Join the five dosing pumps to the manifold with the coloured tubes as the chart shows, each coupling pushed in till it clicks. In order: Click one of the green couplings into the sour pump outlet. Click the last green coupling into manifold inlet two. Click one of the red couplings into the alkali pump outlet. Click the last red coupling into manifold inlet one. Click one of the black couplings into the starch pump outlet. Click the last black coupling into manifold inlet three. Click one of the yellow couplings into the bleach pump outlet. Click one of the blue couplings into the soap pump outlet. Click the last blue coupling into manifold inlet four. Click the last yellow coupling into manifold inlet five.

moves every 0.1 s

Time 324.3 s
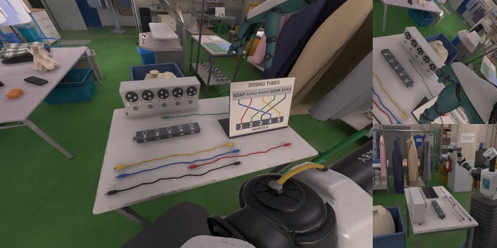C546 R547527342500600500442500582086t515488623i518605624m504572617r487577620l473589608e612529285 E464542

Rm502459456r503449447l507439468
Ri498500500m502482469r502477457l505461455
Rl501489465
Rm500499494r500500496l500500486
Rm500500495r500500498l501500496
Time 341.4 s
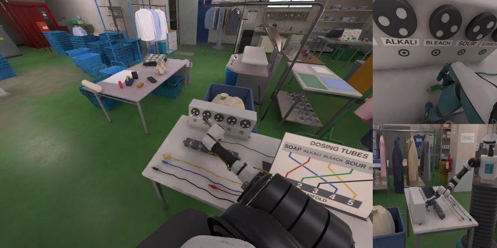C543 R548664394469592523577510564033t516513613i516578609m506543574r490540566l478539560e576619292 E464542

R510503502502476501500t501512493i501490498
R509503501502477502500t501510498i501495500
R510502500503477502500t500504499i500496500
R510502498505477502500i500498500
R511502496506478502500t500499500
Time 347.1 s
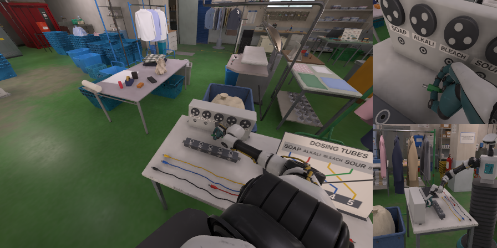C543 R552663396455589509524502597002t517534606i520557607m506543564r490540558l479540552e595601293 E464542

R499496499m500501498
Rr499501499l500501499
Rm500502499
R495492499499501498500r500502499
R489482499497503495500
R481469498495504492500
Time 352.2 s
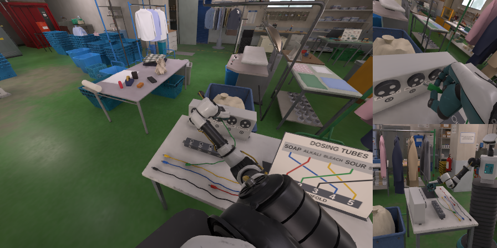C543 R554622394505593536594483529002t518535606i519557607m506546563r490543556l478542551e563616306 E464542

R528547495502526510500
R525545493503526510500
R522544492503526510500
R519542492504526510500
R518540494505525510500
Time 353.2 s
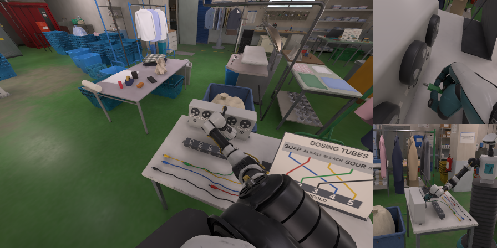C543 R575659395506591542589514457002t518535606i519557607m506546563r490543556l478542551e563616307 E464542

Rt502519488i504482487
R500497499501500500500t501515492i503485491m500500499r500500499
Rt500510495i502489494r500501498l500501499
R499498499t501508496i502490495r500500499
Rt501509495
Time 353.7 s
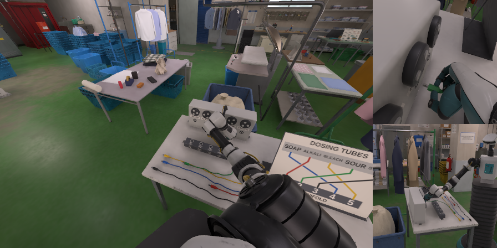C543 R576658396506590542589514457003t517534606i519557607m506545562r490544555l478543550e563615307 E464542

R500498500498498501500m500500501l501499501
R500498502496495502500
R501498503496496501500
R501498503
R501498503
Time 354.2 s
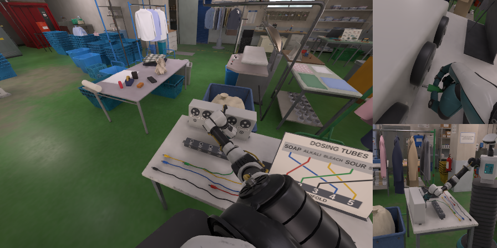C543 R576659397503592538591513461002t517534606i521557607m506546563r490543555l478542551e563614309 E464542

R501498503
R502498504
R502498505
R501498504
R500498504t503511494i500490493
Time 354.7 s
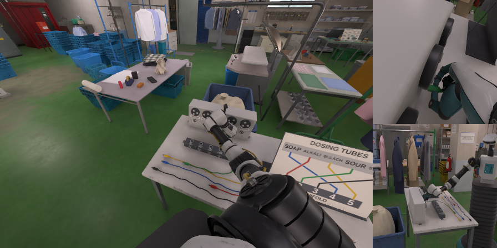C543 R577659400503592538591513461002t516534606i521557607m506546563r490543555l478542551e561613311 E464542

Rt504513493i500487492
Rt505515492i502485491
R500498502t505517490i502483489
Rt505519489i501482488
Rt506521488i504480486
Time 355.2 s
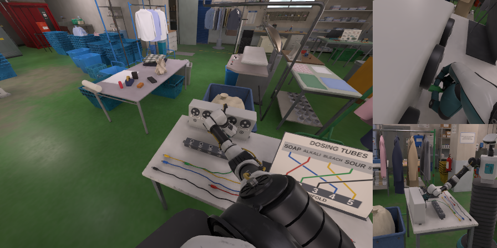C543 R577659400503592538591513461002t515535605i519558607m506546563r490543555l478542551e561613312 E464542

R500497504500501500500i504480486
R499497506500502500500
R499496508501503500500
R499496509501503500500
R500496510500503500500t505520488i504480487
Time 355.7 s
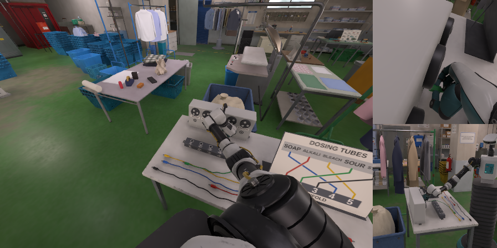C543 R577659402504593538589513457001t514536605i519558607m506546563r490543555l478542551e558612314 E464542

R500496511
hold
R500496509501500500500
hold
hold
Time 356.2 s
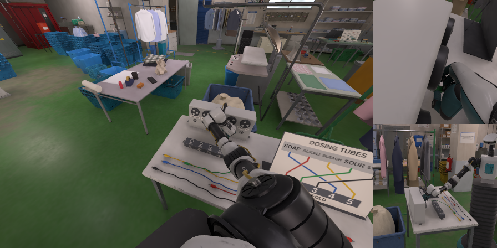C543 R577659403505593537588513454000t511537603i519558607m506546563r490543555l478542551e556611316 E464542

hold
R499494507
R499493507
R498494508t509519489i505478486
R496495509
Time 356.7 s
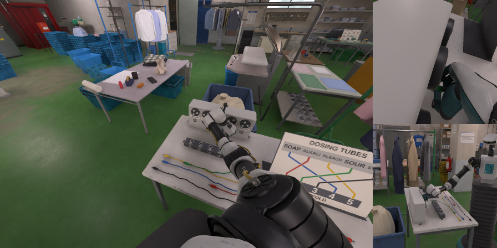C543 R577658402505593537588513454000t511537604i519558607m506546563r490543555l478542551e556611316 E464542

R496497509
R499499508
R502499507
R505498506
R505496505
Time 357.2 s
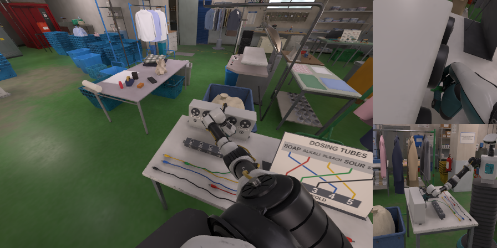C543 R577659403505593537588513454000t511537604i518558607m506546563r490543555l478542551e556612316 E464542

R504495505
R500495507
R497495508
hold
hold
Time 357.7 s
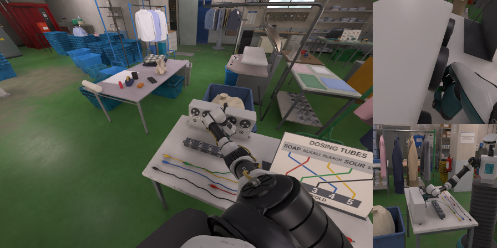C543 R577658403505593537588513455000t510538604i518557607m506546563r490543555l478542551e556611316 E464542

hold
R499495508
R500493508
R501493508
R503496507
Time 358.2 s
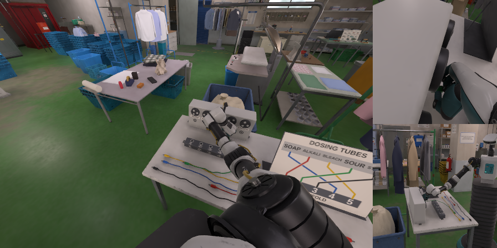C543 R578658403505593537588513455000t509538604i518557607m506546563r490543555l478542551e556611316 E464542

R504498507t511520488
R502499507
R498499508
R495498509
R494496509
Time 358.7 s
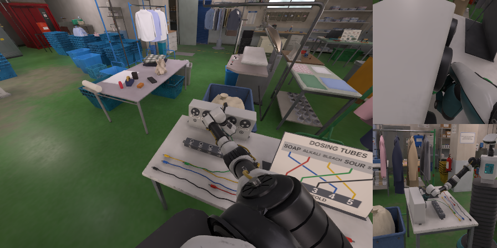C543 R577659404505593538588513455000t506538603i519555607m506546563r490543555l478542551e555611316 E464542

R495494508
R498493506
R502495503t515520489i504480486
R504497502
hold
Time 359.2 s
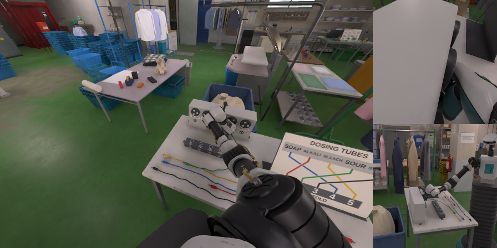C543 R578658404505593537589513455000t503539603i520552607m506546563r490543555l478542551e554610317 E464542

Rt517521488i504481485
hold
hold
R500496503
R500494506
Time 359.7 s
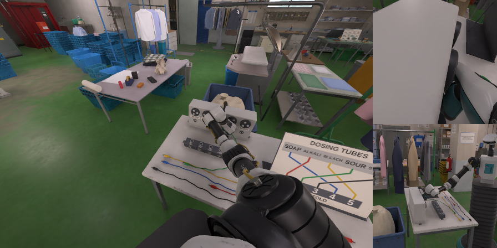C543 R578658405505593537588513455000t502539603i520551607m506546563r490543555l478542551e554610317 E464542

R498493508
R495495508t518522488i504482485
R495498507
R498500507
R503502506
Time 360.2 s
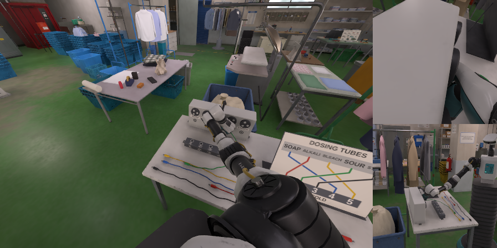C543 R577657407505593537588513455000t501539603i520550606m506546563r490543555l478542551e551609320 E464542

R506502506
R508500505
R509498505t519524487i504483487
R507496506
R502494508t520527484i503486489
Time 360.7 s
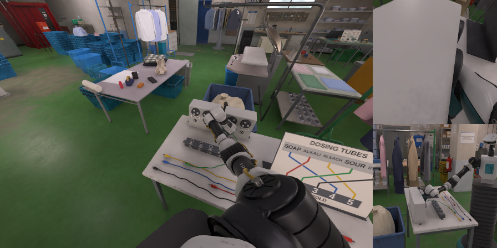C543 R579659406505593536588513455000t500540607i522541599m506545563r490543555l478542551e553609319 E464542

R498492510t521527482i503489493
Rt521528480i502489495
Rm500499501r500500501
hold
hold
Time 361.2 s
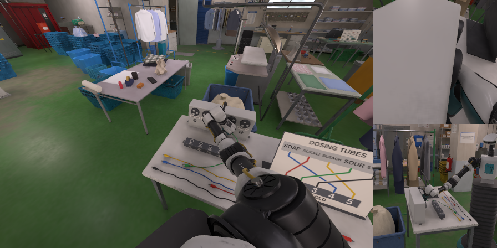C543 R578659407505593537588513455000t500541608i521541600m506545563r490543556l478542551e552609320 E464542

R499497502
R500495503
R500496501
R499496500
hold
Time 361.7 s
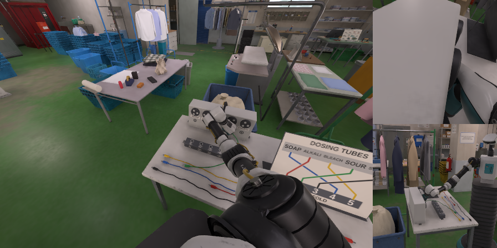C543 R578659405505592538589513455000t500541608i522536597m506544563r490543556l478542551e554610317 E464542

hold
hold
R499498499t521527478i501497499m500501499r500500499
hold
hold
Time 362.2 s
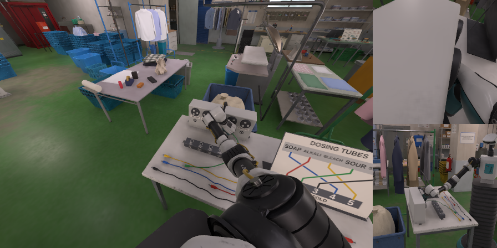C543 R578659405505592538588513455000t501543608i523532595m506545563r490543556l478542551e554610317 E464542

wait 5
Rt520526480i500499501
Rt519523483i499503503m500499501r500500501l500500501
Rt515510490i497516509m500499505r500498504
Rt516492497i495527512m500500506r500497508l501498505
Rt516485499i495530513m500499506r500498505l501498507
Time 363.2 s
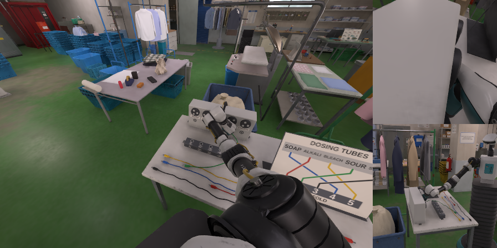C543 R578659405505593538588513455000t502534609i521545598m506545568r490541561l478540554e553610317 E464542

Rt515486499i494530513l501498506
Rt513493497i496522506m500501503r500500502l500499504
Rt505497498i499508501m500500505l500500502
R500498498t503501499i500498500r500500502
Rt502502499i501494499r500500502
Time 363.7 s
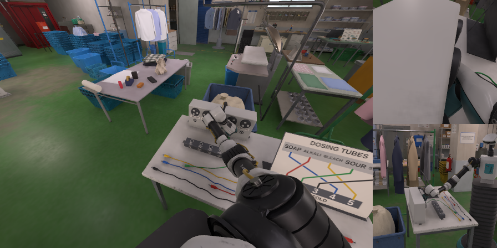C543 R578659405505593537588513455015t518526606i517569608m506544574r490540564l478539560e554610317 E464542

Rt501502499
Rt501502499
Rt501502499
Rt501502500
R500497496502499499500
R500495491504497498500t501501501
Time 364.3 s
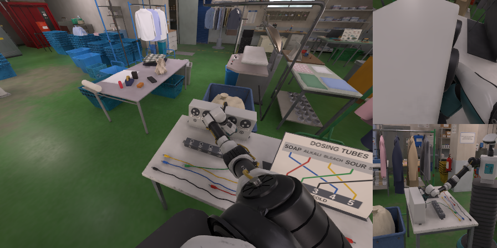C543 R578658404506592539589513457011t518529605i517566608m506544574r490540566l479539560e555610316 E464542

R500495486504496498500t500500501
R499496485505496498500
R499497488504497499500t499499501
hold
hold
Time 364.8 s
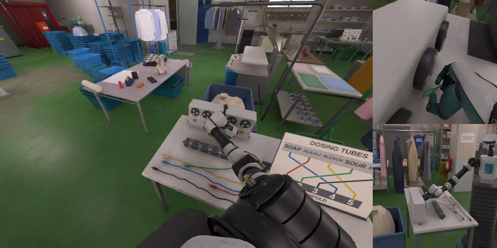C543 R578657400506589545591514462012t518528607i517566608m506544574r490540566l479539560e563615308 E464542

hold
hold
R498498496
R493494484
R488491471
